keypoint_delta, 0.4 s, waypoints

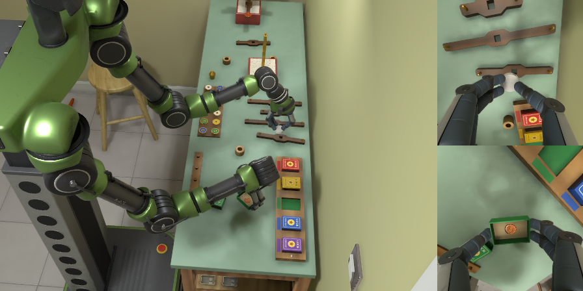R 96 1434 939, 2 100 -2, 66 -2 -76, 58, tips 0 -37 145, 12 38 147, -12 38 147. L 231 1417 1257, 0 100 0, 95 0 -32, 15, tips 0 15 145, 12 -16 147, -12 -17 147. Base. Camera 2259, 0 77 63, 100 0 0

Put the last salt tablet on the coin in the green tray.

R461508533588502422561452452t500510498i500492499m500492499 L500500500485499505514499495t500491496i500507497m500507497 B500500500
